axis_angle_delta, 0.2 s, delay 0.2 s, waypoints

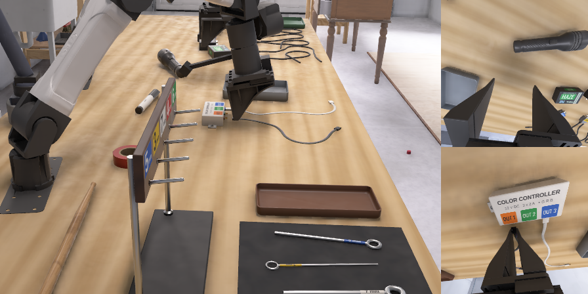R 439 -59 23, 21 -4 -98, 14 99 -2, 9. L 396 295 105, 0 3 -100, 1 100 3, 75. Camera 282 -1136 435, 11 91 -41, 99 -11 1

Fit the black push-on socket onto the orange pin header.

right position: -0.2 0.1 0.1; rotation: 0.20 -0.92 0.35 0.4; gripper: 0.0
left position: 0.0 0.0 0.0
